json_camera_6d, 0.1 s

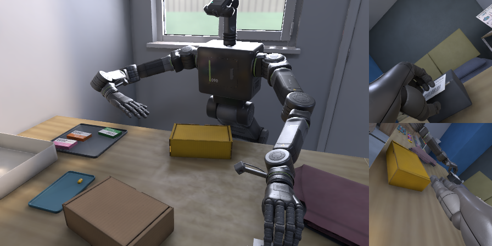R -217 -4 1091, 27 95 18, 73 -7 -68, 30, tips 55 104 74, 27 145 95, 4 153 102, -18 145 97, -40 123 85. L 175 249 540, -22 91 -36, 21 40 89, 31, tips 15 -24 125, 21 -70 125, 4 -70 125, -13 -71 121, -28 -72 109. Base. Camera 1321, 0 -92 -40
{"right": {"position": [-0.217, -0.004, 1.091], "rotation": [0.634, -0.313, 0.707, 0.726, -0.074, -0.684], "gripper": 0.030, "thumb": [0.055, 0.104, 0.074], "index": [0.027, 0.145, 0.095], "middle": [0.004, 0.153, 0.102], "ring": [-0.018, 0.145, 0.097], "little": [-0.040, 0.123, 0.085]}, "left": {"position": [0.175, 0.249, 0.540], "rotation": [-0.954, -0.121, 0.274, 0.206, 0.399, 0.894], "gripper": 0.031, "thumb": [0.015, -0.024, 0.125], "index": [0.021, -0.070, 0.125], "middle": [0.004, -0.070, 0.125], "ring": [-0.013, -0.071, 0.121], "little": [-0.028, -0.072, 0.109]}, "base": [0.000, 0.000, 0.000]}

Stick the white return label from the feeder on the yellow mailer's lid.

{"right": {"position": [-0.217, -0.004, 1.091], "rotation": [0.634, -0.313, 0.707, 0.726, -0.074, -0.684], "gripper": 0.030, "thumb": [0.055, 0.104, 0.074], "index": [0.027, 0.145, 0.095], "middle": [0.005, 0.153, 0.102], "ring": [-0.018, 0.145, 0.097], "little": [-0.040, 0.123, 0.085]}, "left": {"position": [0.175, 0.249, 0.541], "rotation": [-0.954, -0.121, 0.274, 0.206, 0.399, 0.894], "gripper": 0.023, "thumb": [0.015, -0.029, 0.125], "index": [0.021, -0.065, 0.125], "middle": [0.004, -0.065, 0.125], "ring": [-0.013, -0.066, 0.121], "little": [-0.028, -0.067, 0.109]}, "base": [0.000, 0.000, 0.000]}
